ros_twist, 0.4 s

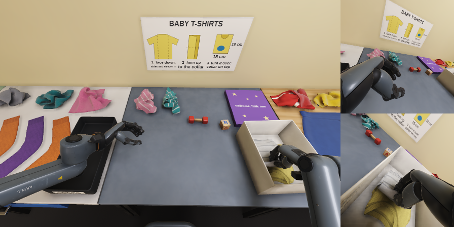R 377 -436 68, 0 -1 -100, 100 3 0, 0, tips 16 44 121, 25 59 124, 6 59 125, -13 53 121. L 450 128 150, 0 -82 -57, -100 0 0, 32, tips 17 -22 124, 26 -71 125, 6 -71 125, -15 -71 120. Base. Head 0 49. Camera 128 0 658, 66 0 -75, 0 -100 0

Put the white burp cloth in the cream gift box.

right_twist: {linear: {x: -0.009, y: 0.000, z: -0.022}, angular: {x: 0.00, y: -0.12, z: 0.00}}
right_gripper: {position: 0.000}
right_thumb: {thumb_x: 0.000, thumb_y: 0.000, thumb_z: 0.000}
right_index: {index_x: 0.000, index_y: 0.000, index_z: 0.000}
right_middle: {middle_x: 0.000, middle_y: 0.000, middle_z: 0.000}
right_ring: {ring_x: 0.000, ring_y: 0.000, ring_z: 0.000}
left_twist: {linear: {x: 0.000, y: 0.000, z: 0.000}, angular: {x: 0.00, y: 0.00, z: 0.00}}
left_gripper: {position: 0.032}
left_thumb: {thumb_x: 0.000, thumb_y: 0.000, thumb_z: 0.000}
left_index: {index_x: 0.000, index_y: 0.000, index_z: 0.000}
left_middle: {middle_x: 0.000, middle_y: 0.000, middle_z: 0.000}
left_ring: {ring_x: 0.000, ring_y: 0.000, ring_z: 0.000}
cmd_vel: {linear: {x: 0.000, y: 0.000}, angular: {z: 0.000}}
head: {pan: 0.00, tilt: 0.00}
